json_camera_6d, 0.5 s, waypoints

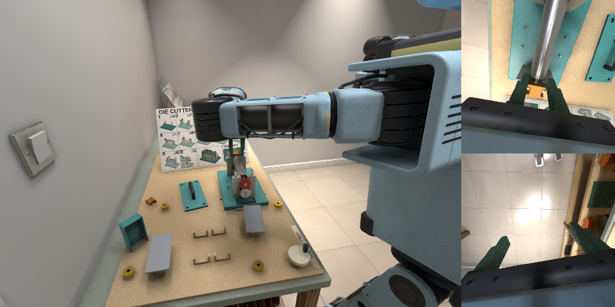R 549 -207 886, 3 90 43, -92 20 -34, 110. L 25 1 873, 3 90 43, -99 9 -13, 33. Base. Camera 1359, -3 -90 -43
{"right": {"position": [0.549, -0.207, 0.886], "rotation": [0.391, 0.389, -0.834, -0.920, 0.195, -0.341], "gripper": 0.110}, "left": {"position": [0.025, 0.001, 0.873], "rotation": [0.157, 0.425, -0.892, -0.987, 0.092, -0.130], "gripper": 0.033}, "base": [0.000, 0.000, 0.000]}

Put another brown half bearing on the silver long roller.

{"right": {"position": [0.549, -0.207, 0.886], "rotation": [0.392, 0.390, -0.834, -0.920, 0.195, -0.341], "gripper": 0.110}, "left": {"position": [0.025, 0.018, 0.882], "rotation": [0.157, 0.427, -0.891, -0.987, 0.092, -0.131], "gripper": 0.020}, "base": [0.000, 0.000, 0.000]}
